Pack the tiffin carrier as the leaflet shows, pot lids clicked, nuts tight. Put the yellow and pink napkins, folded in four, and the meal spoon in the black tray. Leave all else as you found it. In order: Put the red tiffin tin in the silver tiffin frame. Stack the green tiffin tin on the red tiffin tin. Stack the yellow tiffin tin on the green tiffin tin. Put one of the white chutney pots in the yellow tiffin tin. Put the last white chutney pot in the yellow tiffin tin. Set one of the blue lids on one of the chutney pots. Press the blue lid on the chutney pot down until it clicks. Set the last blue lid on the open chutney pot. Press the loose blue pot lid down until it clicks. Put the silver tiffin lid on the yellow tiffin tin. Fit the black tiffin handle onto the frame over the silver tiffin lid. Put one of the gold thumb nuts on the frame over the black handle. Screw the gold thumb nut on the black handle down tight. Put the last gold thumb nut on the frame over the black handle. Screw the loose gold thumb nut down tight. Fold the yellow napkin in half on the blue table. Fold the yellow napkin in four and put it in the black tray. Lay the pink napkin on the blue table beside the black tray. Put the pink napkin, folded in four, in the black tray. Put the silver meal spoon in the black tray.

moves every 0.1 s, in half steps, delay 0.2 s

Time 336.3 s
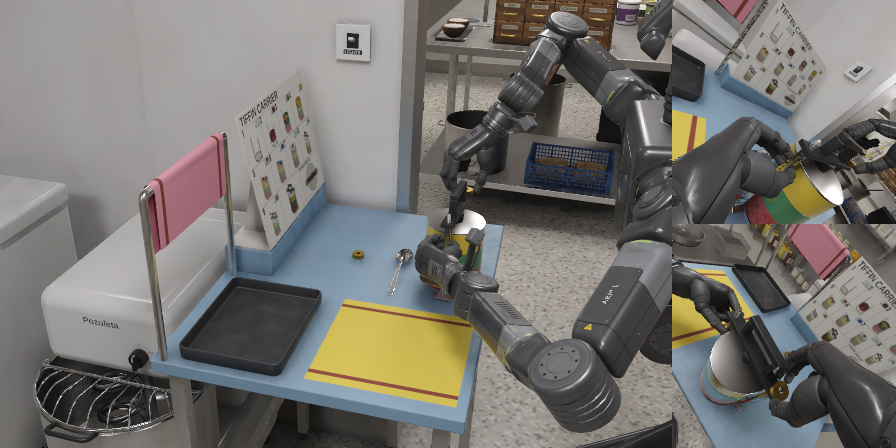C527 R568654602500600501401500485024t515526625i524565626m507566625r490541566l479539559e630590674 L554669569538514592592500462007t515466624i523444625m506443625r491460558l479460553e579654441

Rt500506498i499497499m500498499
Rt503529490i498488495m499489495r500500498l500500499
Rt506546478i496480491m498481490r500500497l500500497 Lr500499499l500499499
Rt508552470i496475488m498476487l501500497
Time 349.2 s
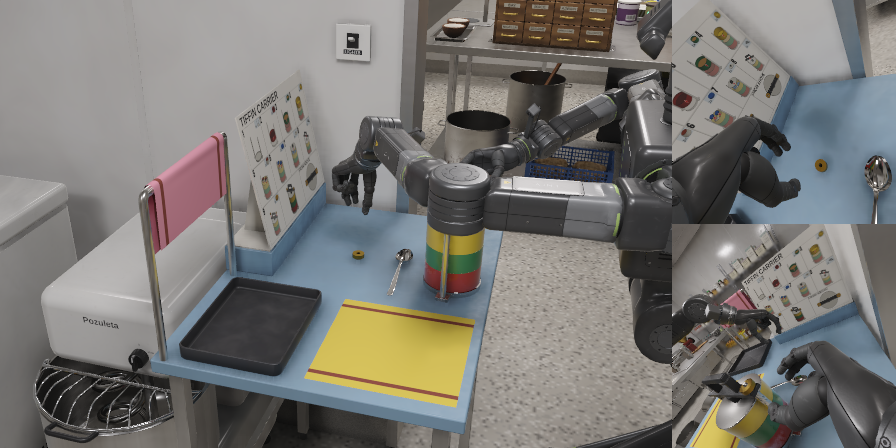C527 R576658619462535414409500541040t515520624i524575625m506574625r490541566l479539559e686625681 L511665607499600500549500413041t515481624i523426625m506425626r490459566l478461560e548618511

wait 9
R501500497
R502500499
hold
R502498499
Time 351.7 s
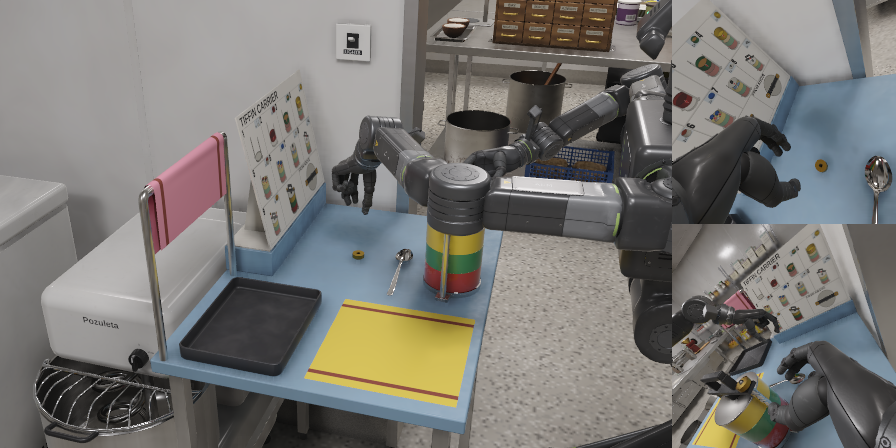C527 R578659621463532413408502540040t515520624i524575625m506574625r490541566l479539559e686620681 L511665607499600500549500413041t515481624i523426625m506425626r490459566l478461560e548618511

R502502499498500501500e496492501
R504502499498500501500e494492502 Le499498503
R502498499496500501500e496492501
R501502497496500501500e494494502
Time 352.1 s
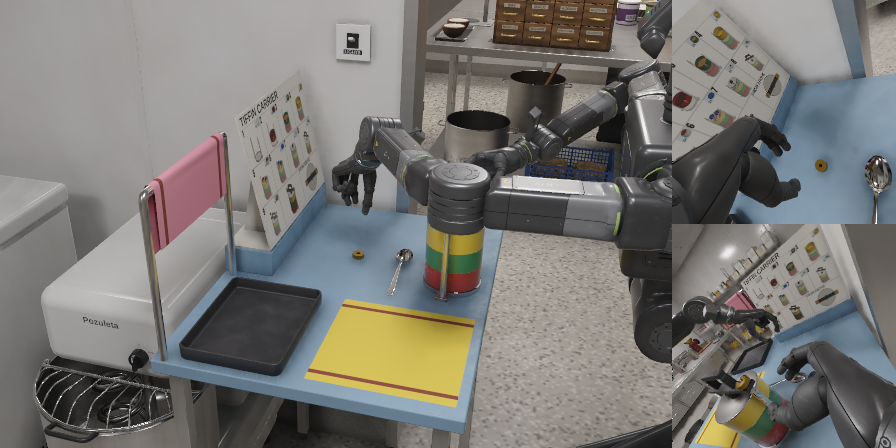C527 R578660621463530412408501540040t515520624i524575625m506574625r490541566l479539559e686618681 L511665607499600500549500413041t515481624i523426625m506425626r490459566l478461560e548617511

R501498497e493494503 L501496497e499506503
R501502497496500501500e494496502
Re493496503 Le499506498
R499496498497500503500
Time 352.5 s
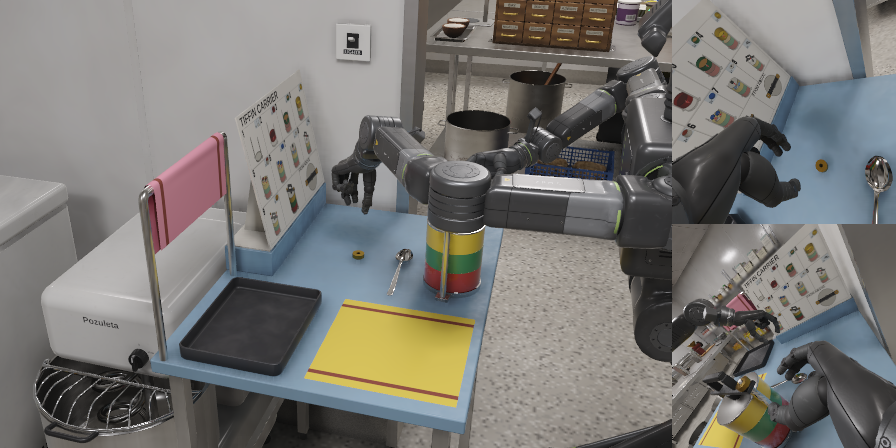C527 R579660622462528412408501540040t515520624i524575625m506574625r490541566l479539559e684617682 L511665607499600500549500413041t515481624i523426625m506425626r490459566l478461560e548618511

R501502497
R499498498497500503500e493496503 Le501502502
R499500498496500501500e492496501
R500502496496502501500e493498503 Le501504502
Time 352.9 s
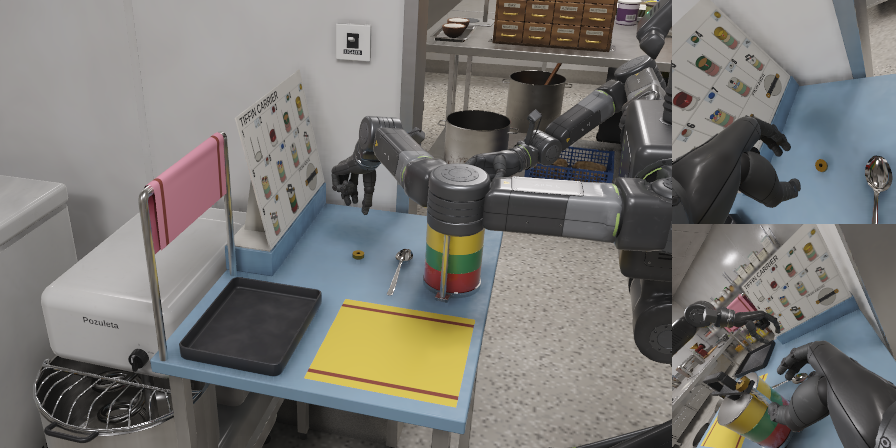C527 R578660622462526411408500540040t515520624i524575625m506574625r490541566l479539559e683617682 L511665607499600500549500413041t515481624i523426625m506425626r490459566l478461560e548618511

R499500496e496500501
R501500497498500501500e496498501 Le501502502
R499500498498500501500e496498501 Le500502500
R501500497498502501500e498500501
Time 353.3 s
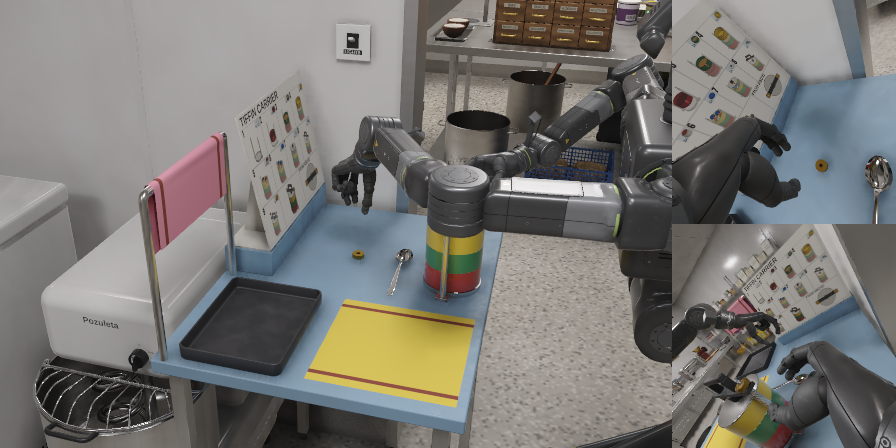C527 R578661622461523411408500540040t515520624i524575625m506574625r490541566l479539559e682617682 L511665607499600500549500413041t515481624i523426625m506425626r490459566l478461560e548619511

R499498498499502503500e496500501 Le500498500
R499496498499500503500
R501500497498500501500
hold
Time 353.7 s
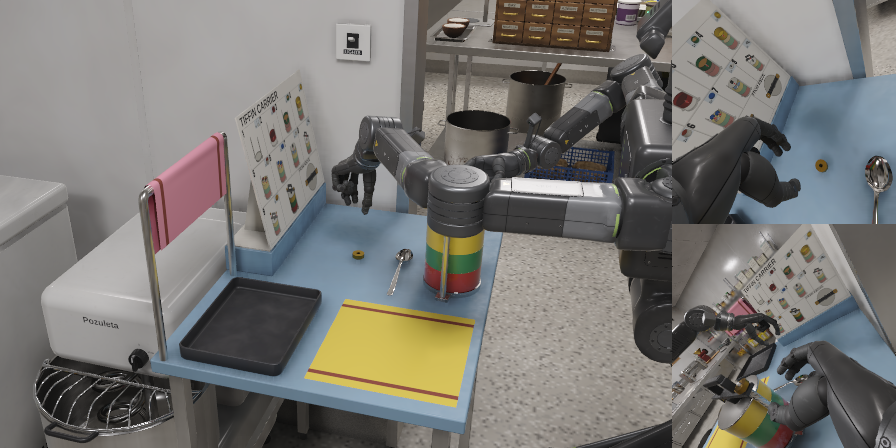C527 R577661622460522411409500541040t515520624i524575625m506574625r490541566l479539559e681617683 L511665607499600500549500413041t515481624i523426625m506425626r490459566l478461560e548619511

hold
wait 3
R500498496
hold
R502496495
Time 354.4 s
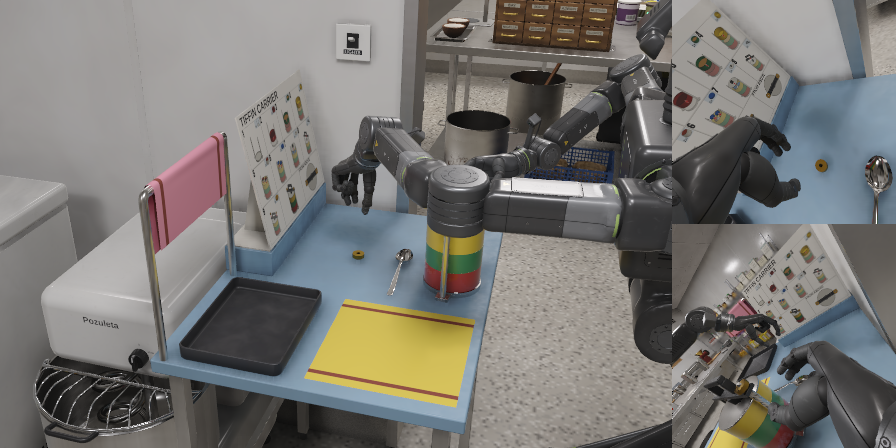C527 R577661622460521411409500541040t515520624i524575625m506574625r490541566l479539559e681617683 L511665607499600500549500413041t515481624i523426625m506425626r490459566l478461560e548619511

hold
hold
R501498497
L502504499
L501520504
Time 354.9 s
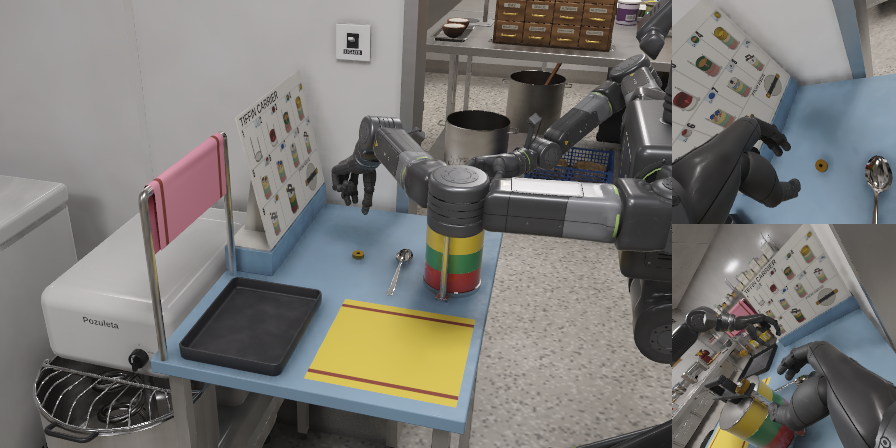C527 R578661621460521411409500541040t515520624i524575625m506574625r490541566l479539559e681617683 L511665607499600500549500413041t515481624i523426625m506425626r490459566l478461560e548619511

L503540507502500499500e502516510
L503558512503502501500
L504568516503502501500
L504574516504500500500
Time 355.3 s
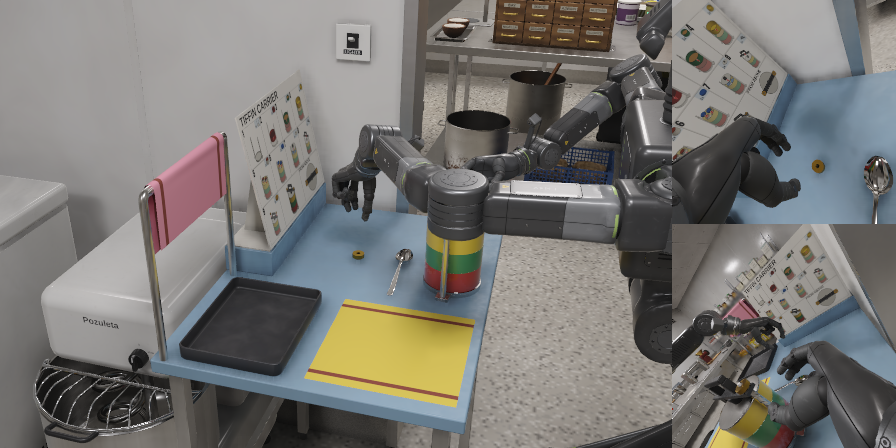C527 R578661622460521411409500541040t515520624i524575625m506574625r490541566l479539559e681617683 L511673608499600501548501412041t515481624i523426625m506425626r490459566l478461560e548622512

L503570514504500500500
L503556507
L504542505501500502500
L501534502501500502500
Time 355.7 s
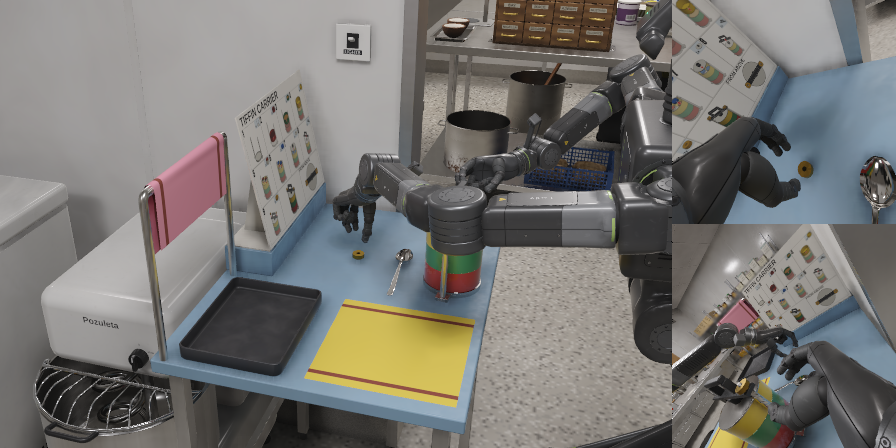C527 R577661622460521411409500541040t515520624i524575625m506574625r490541566l479539559e681617683 L512687612500600503548503412041t515481624i523426625m506425626r490459566l478461560e550631516

L502528499
L502524499
L501524497e504506505
L501522497
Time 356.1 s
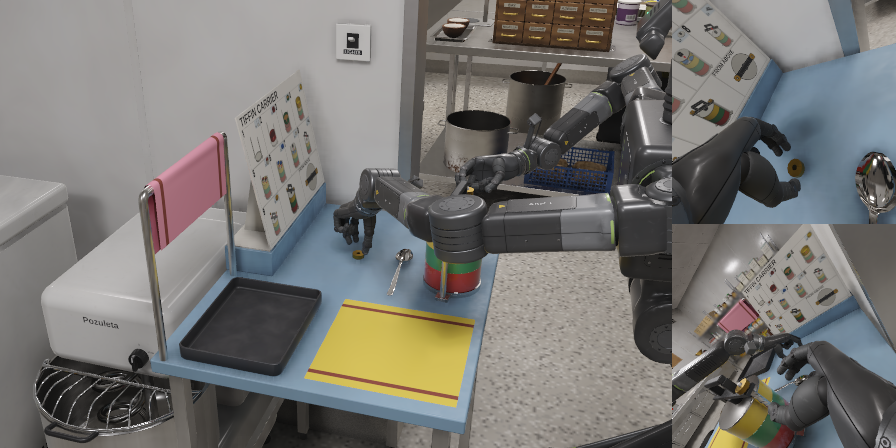C527 R578661622460521411409500541040t515520624i524575625m506574625r490541566l479539559e681617683 L512694612499600503548503412041t515481624i523426625m506425626r490459566l478461560e551635517

L501516497
L501512497
L499506498
hold
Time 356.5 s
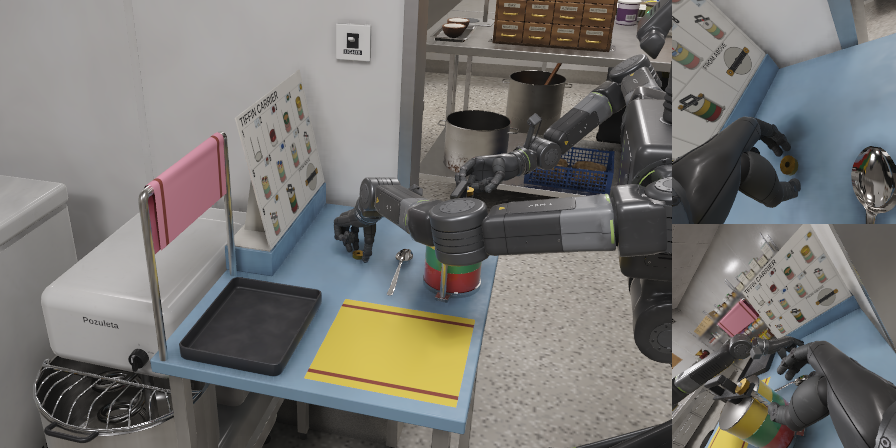C527 R578661622460521411409500541040t515520624i524575625m506574625r490541566l479539559e681617683 L512699612499600503548503412041t515481624i523426625m506425626r490459566l478461560e552637517

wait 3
Lt500495500i501505500m501505500
Lm501506500
Lt500495500i500505500m500506500
Lt500496500i500505500m500506500
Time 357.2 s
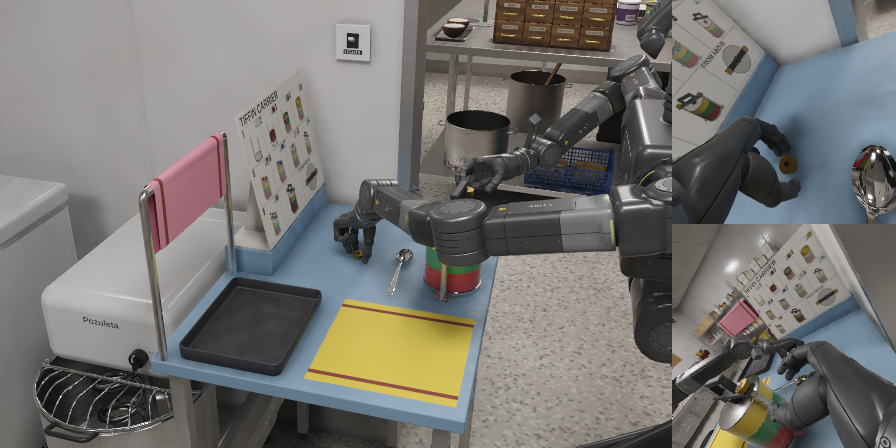C527 R578661621460521411409500541040t515520624i524575625m506574625r490541566l479539559e681617683 L512699612499600503548503412037t515480624i524428625m506428626r490459566l478461560e552637518

Lt500496500i500505500m500506500
Lt500496500i500505500m500506500
Lt500495500i500506500m500506499
Lt500495500i500506500m500506499
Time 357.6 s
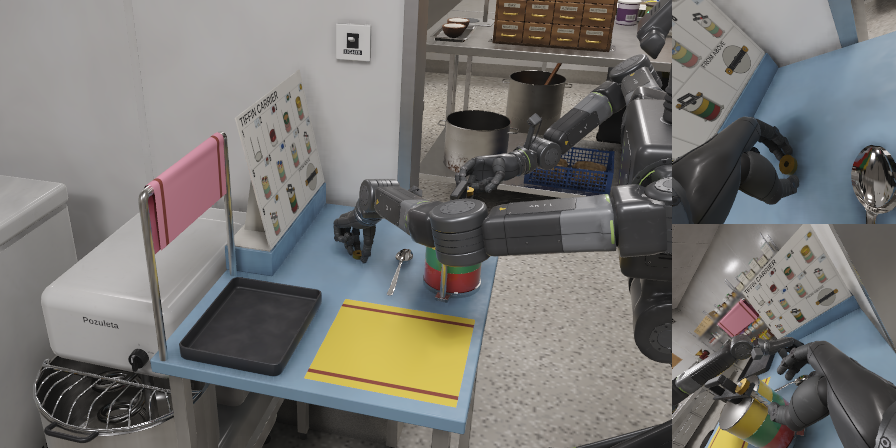C527 R578661622460521411409500541040t515520624i524575625m506574625r490541566l479539559e681617683 L512699612499600503548503412026t515475625i524434626m506435626r490459566l478461560e552637518

Lt500499500i500506500m500501500
Lt500494499i499502499m500503499r500500499l500500499
Lt501490497i499503498m500505497r500500497l501500497
L501500497t501488497
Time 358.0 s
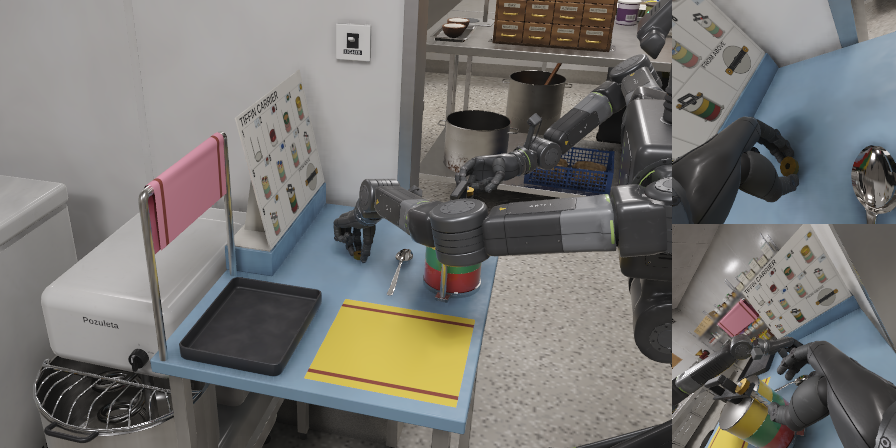C527 R578661622460521411409500541040t515520624i524575625m506574625r490541566l479539559e681617683 L512699612499600503548503412022t515475625i524439626m506438626r490459566l478461560e552637518

Lt501490498r500500497l501499497
Lr500500497l501500497
Li499504499m499505499
Lr500500497l500500498
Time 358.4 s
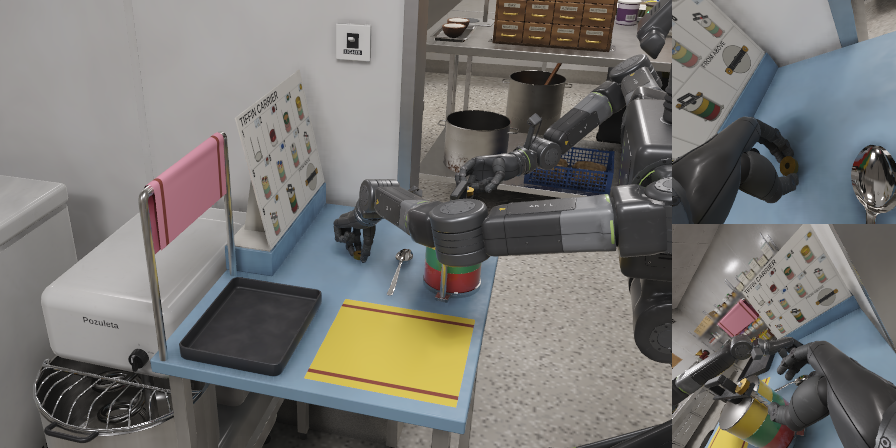C527 R578661621460521411409500541040t515520624i524575625m506574625r490541566l479539559e681617683 L512699612499600503548503412021t515474624i524438625m507438625r490459563l479460556e552637518

hold
Lr500500497l500500498
L501496497
L501492497r500499498l500499498
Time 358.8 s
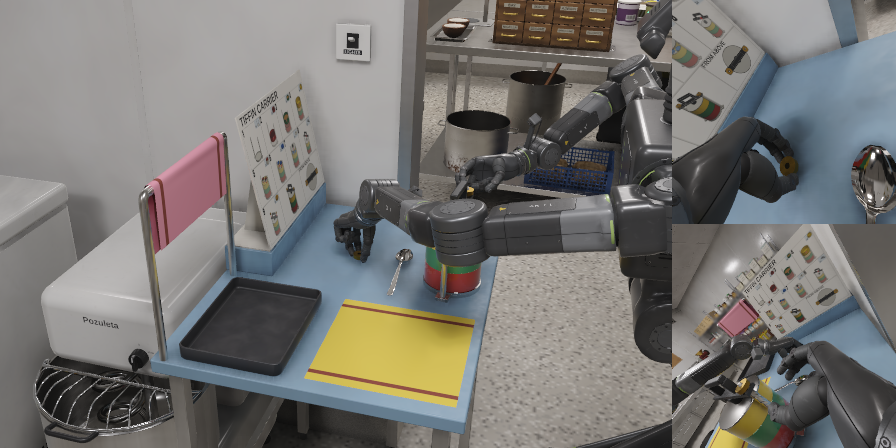C527 R578661622460521411409500541040t515520624i524575625m506574625r490541566l479539559e681617683 L512699612499600503548503412021t515474625i524438625m506438626r490460560l479460554e552637518

L499486498
L499480498
L501478497t500491498r499499499l500499499
L503478497
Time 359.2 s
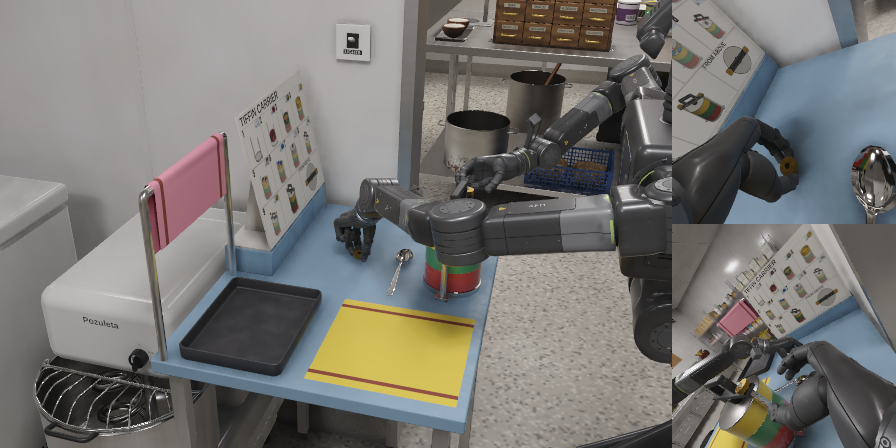C527 R577661622460521411409500541040t515520624i524575625m506574625r490541566l479539559e681617683 L512697612499600503548503412020t515473625i524438625m506438626r491459557l479459552e551636517

L504468490500494500500
L506454483500488500500r500499499
L507440475500482500500
L509432468499478498500
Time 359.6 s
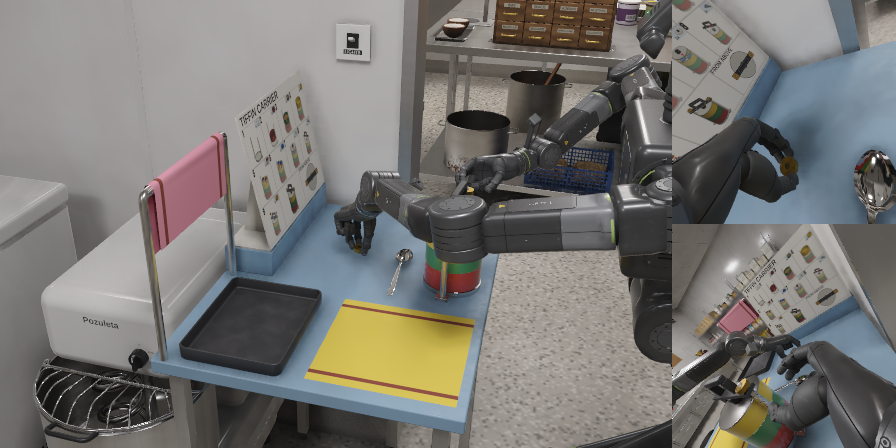C527 R577661622460521411409500541040t515520624i524575625m506574625r490541566l479539559e681617683 L512692611499600503550503414020t515473625i524438625m506438626r490458557l478459551e550632514

L512428465497476499500e489450468
L514428464497476499500e491448471
L516430464497474499500e494452474
L515430462499472498500e496456474
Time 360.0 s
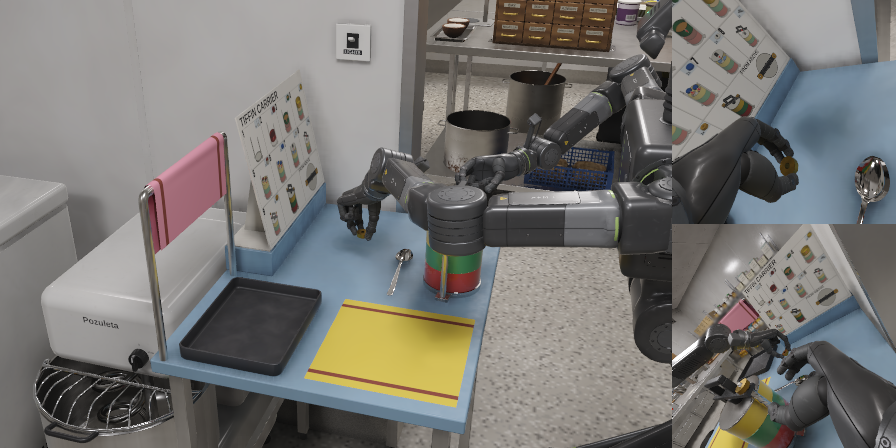C527 R578661621460521411409500541040t515520624i524575625m506574625r490541566l479539559e681617683 L514678605499600502563502423020t515473625i524438625m506438626r490457556l478459551e547623507

L517430463499472498500e498456479
L520432460499470498500
L523434461499470498500
L523436461499470498500
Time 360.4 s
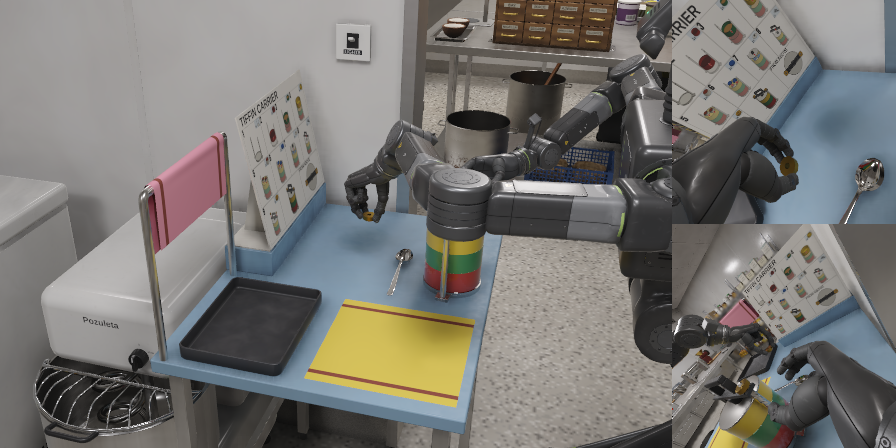C527 R578661621460521411409500541040t515520624i524575625m506574625r490541566l479539559e681617683 L517664598499600501578501437020t515473625i524438625m506438626r490457556l478459551e547614501

L523434461497470499500
L522434459497468499500
L525436460499468498500e507454491
L529440460499470498500e510452492
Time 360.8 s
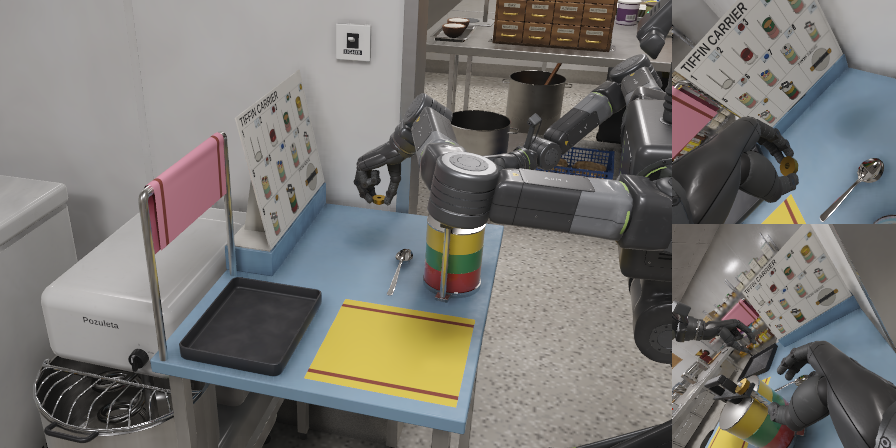C527 R578661621460521411409500541040t515520624i524575625m506574625r490541566l479539559e681617683 L522650589500600501590501456020t515473625i524438625m506438626r490457556l478459551e548606498

L535452462497470499500
L538460465498468501500
L541474468500468500500t499491498
L543480472499466498500
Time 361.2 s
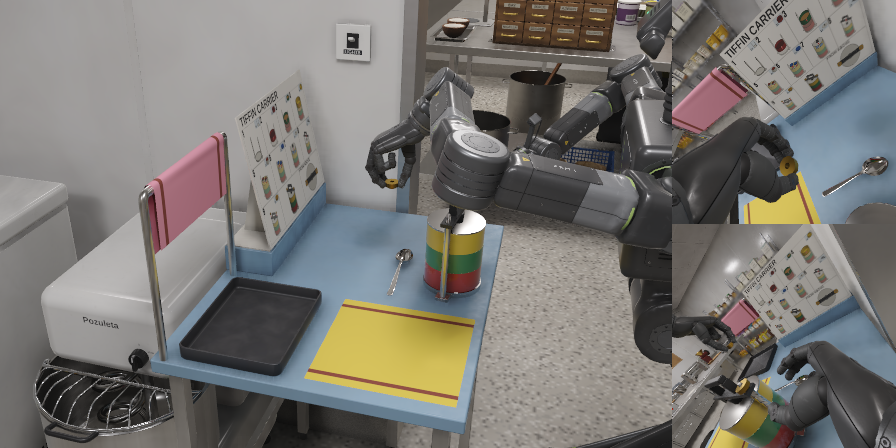C527 R578661621460521411409500541040t515520624i524575625m506574625r490541566l479539559e681617683 L528639582500600500598500478020t515473625i524438625m506438626r490457556l478459551e549597496

L548488474497466499500e510468513
L550492475497466499500e516454517
L553496477498466501500e517452517
L555498476500468500500e521452520
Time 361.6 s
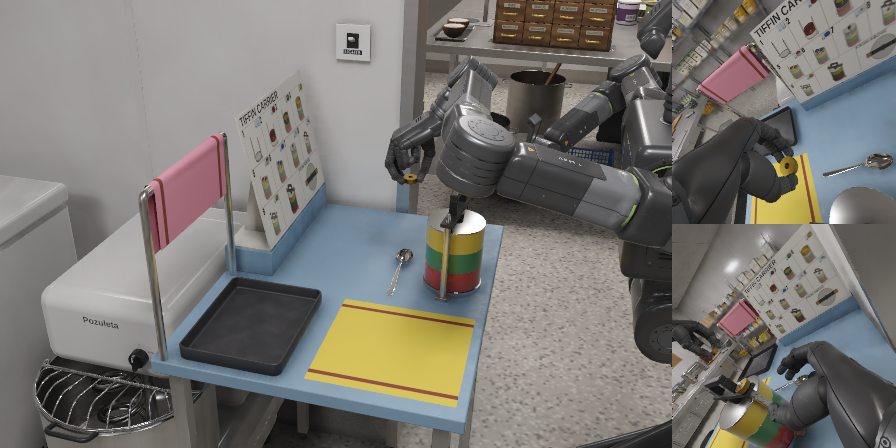C527 R578661621460521411409500541040t515520624i524575625m506574625r490541566l479539559e681617683 L538636576500600500600500502020t514473625i524438625m506438626r490457556l478459551e552591498

L552498475500468500500e523452521
L550498475497466499500e523454521
L539506480497472499500e519466520
L525514488499482498500e513478516
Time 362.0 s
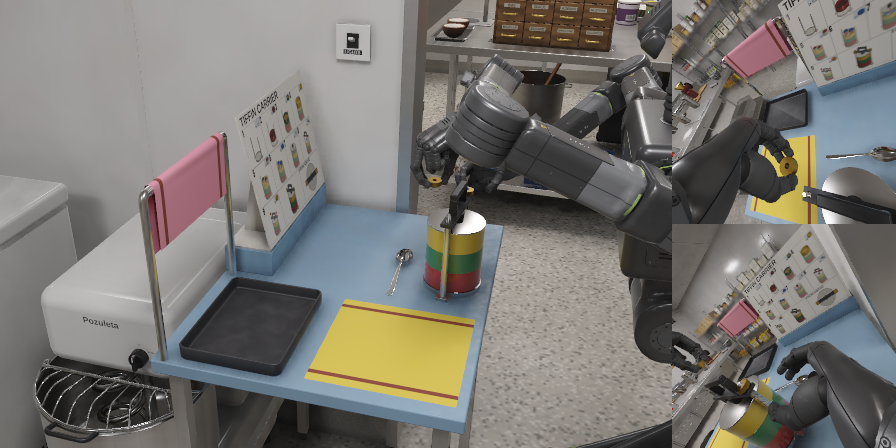C527 R578661621460521411409500541040t515520624i524575625m506574625r490541566l479539559e681617683 L549636571499600500596501526020t514473625i524438625m506438626r490457556l478459551e556581502

L512520493500490500500e509486512
L505522496500494500500e506492510
L501518497499496498500e504496509
L499512498e507490506
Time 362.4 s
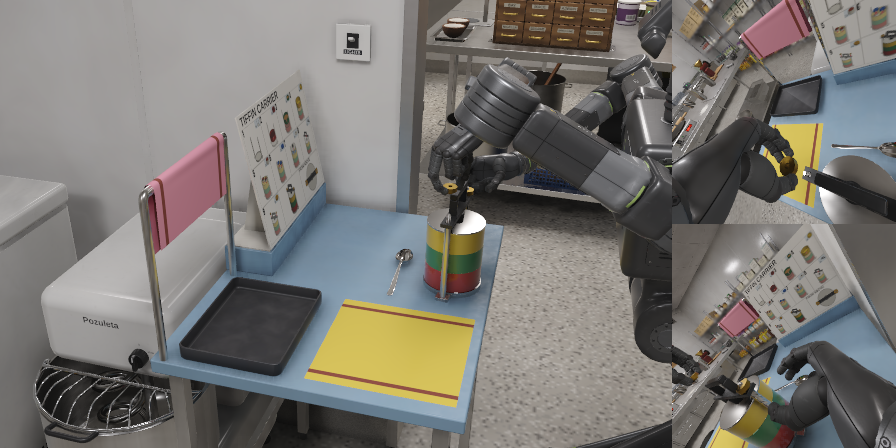C527 R578661621460521411409500541040t515520624i524575625m506574625r490541566l479539559e681617683 L554639569499600499592501538020t514473625i524438625m506438626r490457556l478459551e558577505

L499506498500498500500
hold
L499498498
Lt501491498
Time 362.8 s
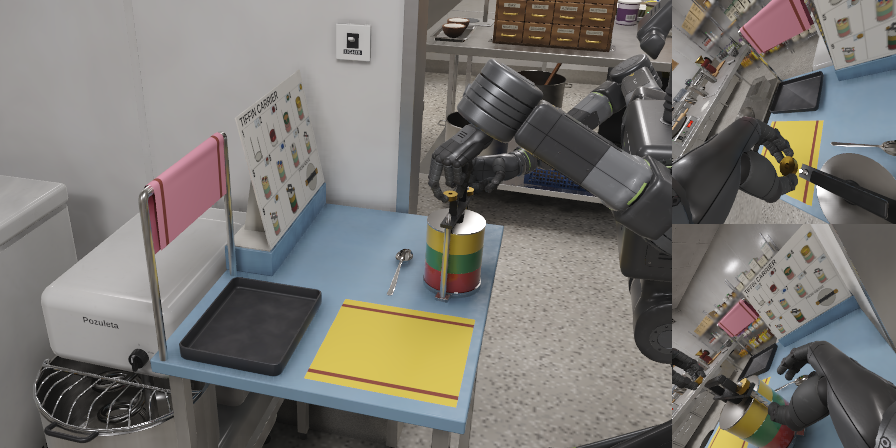C527 R578661621460521411409500541040t515520624i524575625m506574625r490541566l479539559e681617683 L554642569500600498592501540020t514473625i524438625m506438626r490457556l478459551e559576506

hold
hold
L501504497
L501512497
L501518497498500501500
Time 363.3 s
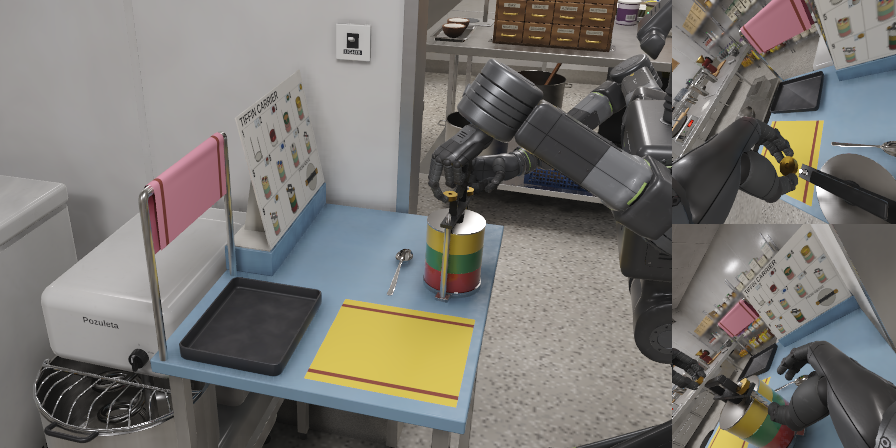C527 R578661621460521411409500541040t515520624i524575625m506574625r490541566l479539559e681617683 L554642569500600498592501540020t514473625i524438625m506438626r490457556l478459551e559576506

L499522498
L499522498498500501500
L499518496
L500514496
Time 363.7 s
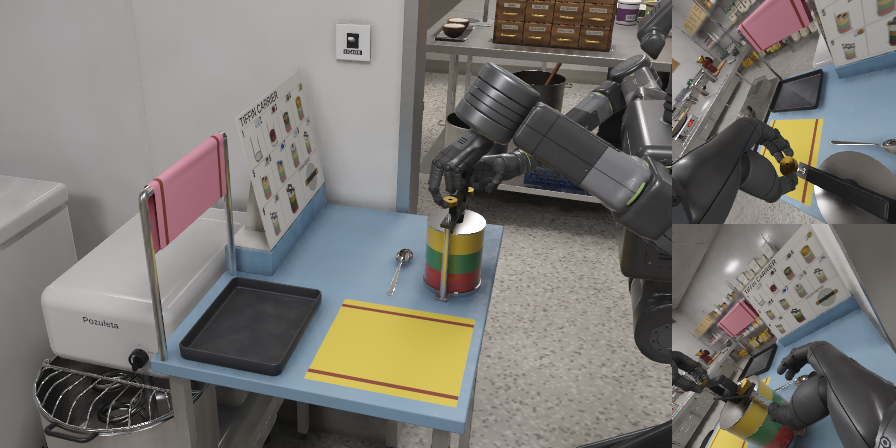C527 R578661621460521411409500541040t515520624i524575625m506574625r490541566l479539559e681617683 L554646569500600497592501540020t514473625i524438625m506438626r490457556l478459551e558578507

L501512497
L499510498
L499508498
L499508498
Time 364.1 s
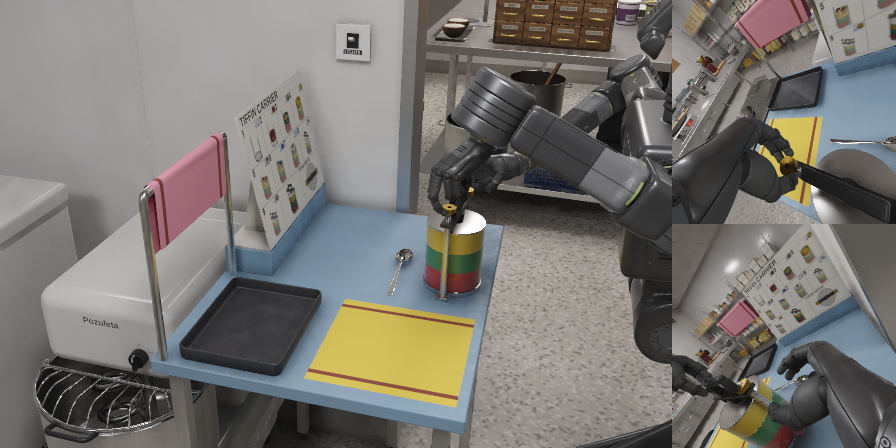C527 R578661621460521411409500541040t515520624i524575625m506574625r490541566l479539559e681617683 L554649569500600497592502540020t514473625i524438625m506438626r490457556l478459551e557580508

L501508497
L501506497
hold
L499500498
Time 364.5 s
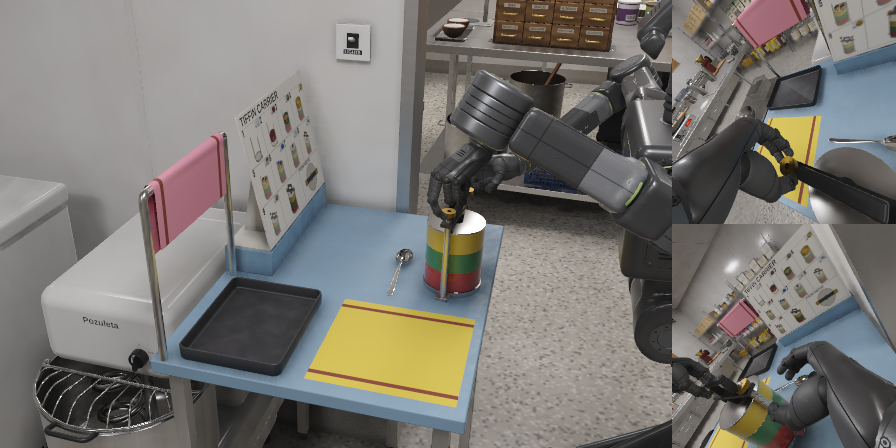C527 R578661621460521411409500541040t515520624i524575625m506574625r490541566l479539559e681617683 L554651569500600497592502540020t514473625i524438625m506438626r490457556l478459551e557581508

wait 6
L499500496
Lt502491498m500506497
hold
hold
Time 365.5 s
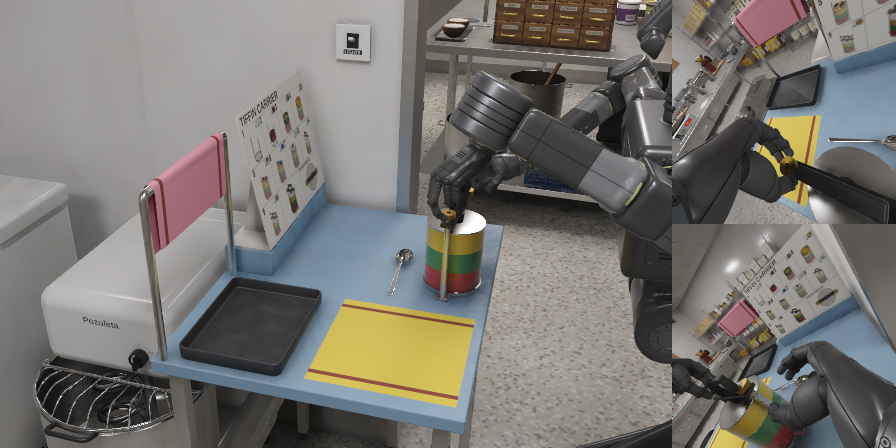C527 R578661621460521411409500541040t515520624i524575625m506574625r490541566l479539559e681617683 L554652569500600497592502540020t515473625i524438625m506438626r490457556l478459551e557581508

hold
hold
L501500497
L501502497
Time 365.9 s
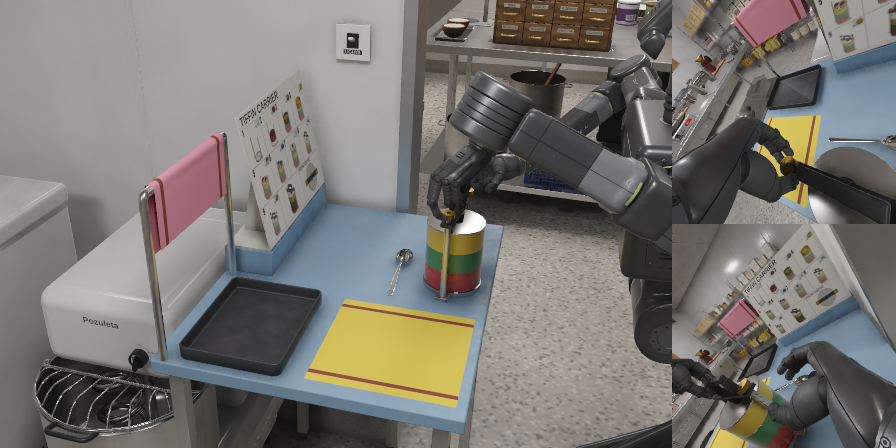C527 R578661621460521411409500541040t515520624i524575625m506574625r490541566l479539559e681617683 L554652569500600497592502540020t516474625i524438625m506439625r490457556l478459551e557581508

L499504498t499490497m500504498
hold
L499500498
hold
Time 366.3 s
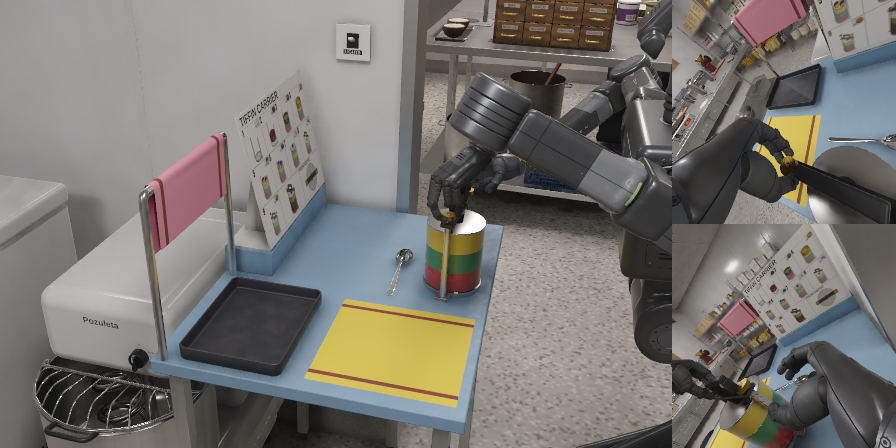C527 R578661621460521411409500541040t515520624i524575625m506574625r490541566l479539559e681617683 L554653569500600497592501540020t515474624i524438625m506438625r490457556l478459551e556582508

hold
L499500498500510500500t500486497i499506499m500506498
L499500498500520500500t500485496i499506498m500507497
L501498497500528500500
L501498497500534500500t500485496e499496477
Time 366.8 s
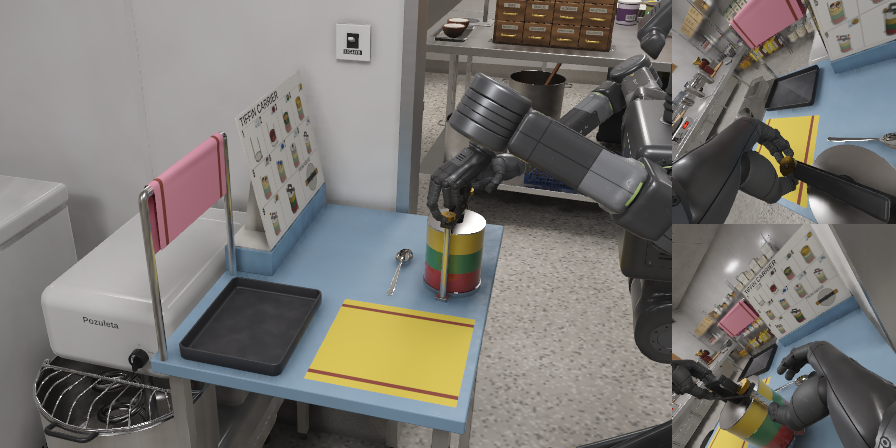C527 R578661622460521411409500541040t515520624i524575625m506574625r490541566l479539559e681617683 L554653569499600497594502534020t515473624i524439625m506439625r490457556l478459551e556582507

L501498497502536499500
L501498497502536499500i499506498
L499498498502536499500
L499498498502536499500
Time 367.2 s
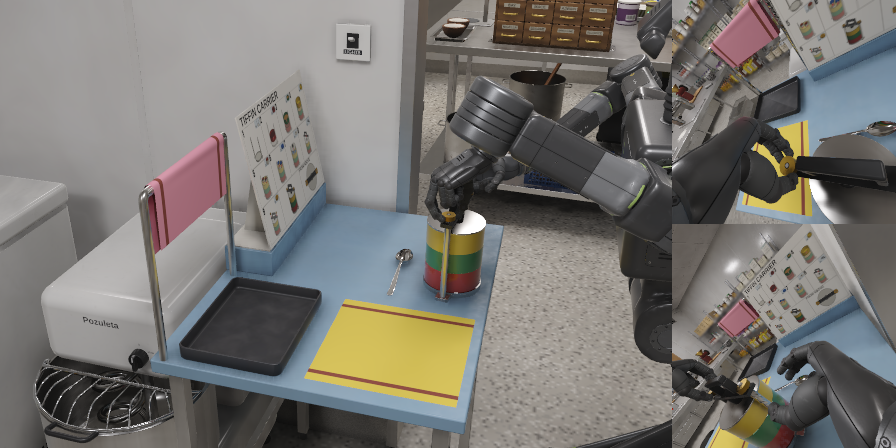C527 R578661621460521411409500541040t515520624i524575625m506574625r490541566l479539559e681617683 L554653569499600498600501509020t515473624i524438625m506438625r490457556l478459551e555582501

L501498497502536499500e498502464
L501498497500536500500
L501498497500538500500
L501498497502538499500
